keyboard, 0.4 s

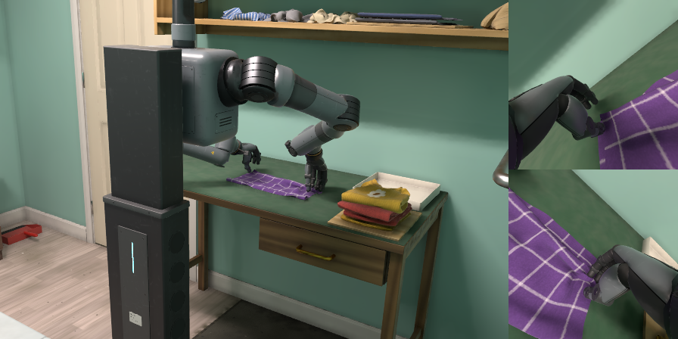R 235 617 1819, -11 98 -17, 52 20 83, 20, tips 17 29 124, 25 65 124, 6 65 125, -14 66 121. L 11 597 2032, 22 91 36, -49 42 -76, 40, tips 17 -19 124, 26 -74 125, 6 -75 125, -15 -75 121. Base. Camera 637, 1 29 96, 100 -3 0

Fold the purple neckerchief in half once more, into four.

R> d3 w6 index 0 1 1
